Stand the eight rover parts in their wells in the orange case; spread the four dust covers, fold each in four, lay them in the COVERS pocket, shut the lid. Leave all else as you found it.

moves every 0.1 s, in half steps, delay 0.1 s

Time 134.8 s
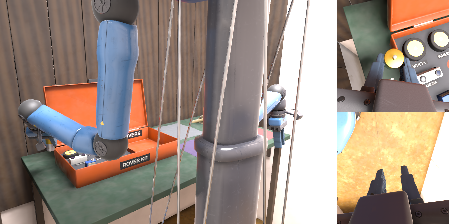C514 R618601498515599494566495575030e549565453 L377592482486575565598501520031e456565411

L563494522502480499500
L565498526500482500500
L565498526500482500500
L563498527502482499500
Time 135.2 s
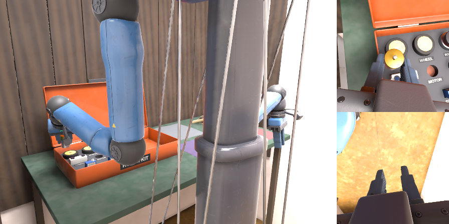C514 R618601498515599494566495575030e549565453 L392590486476575562593501536031e468565404

L563498527502482499500
L565498526500482500500
L565500526500480500500
L565502526502480499500
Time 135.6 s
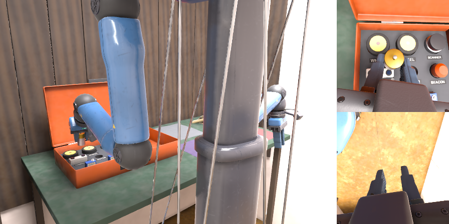C514 R618601498515599494566495575030e549565453 L406590492467575557587501549031e471564395

L561508523502482499500
L544528518502488499500
L525548510500494500500
L512552504
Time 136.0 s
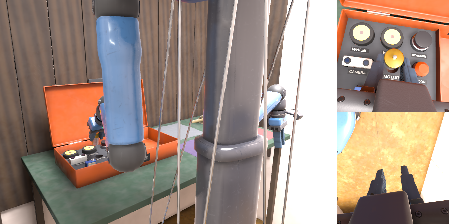C514 R618601498515599494566495575030e549565453 L419593497460575553580501560031e468564391

L504544500
L501532497
L499522498
L500510500
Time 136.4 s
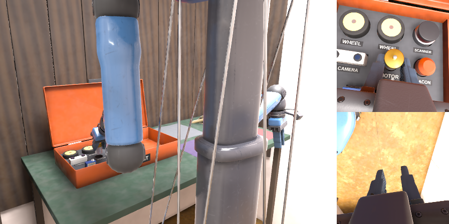C514 R618601498515599494566495575030e549565453 L420603498459575552580501561031e468563390

hold
hold
hold
L500506500
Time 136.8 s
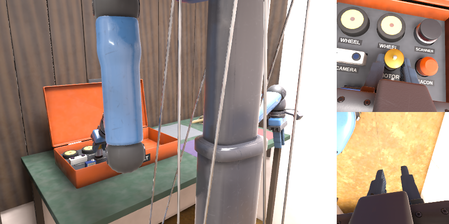C514 R618601498515599494566495575030e549565453 L420605498459575552580501561031e468563390

L500514500
L500516500
L502518499
L502516499
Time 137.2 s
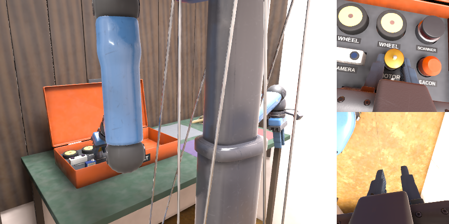C514 R618601498515599494566495575030e549565453 L420608498459575552579501561031e468563390

L500512500
L500506500
L500500500
hold
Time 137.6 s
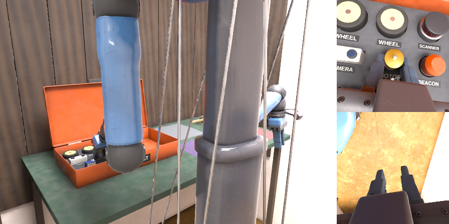C514 R618601498515599494566495575030e549565453 L420610498459575552580501561031e468564391

hold
L500500500502500499513
hold
hold
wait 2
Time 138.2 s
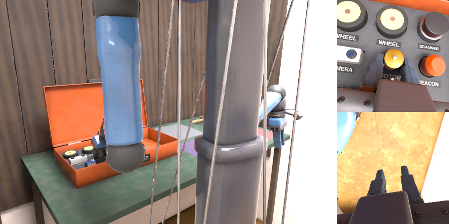C514 R618601498515599494566495575030e549565453 L420610498460575553580500561041e468563390

hold
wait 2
R492500514501502502540 L502484496
R485498533504504502540 L506466494
R476498552505506504540 L509446495
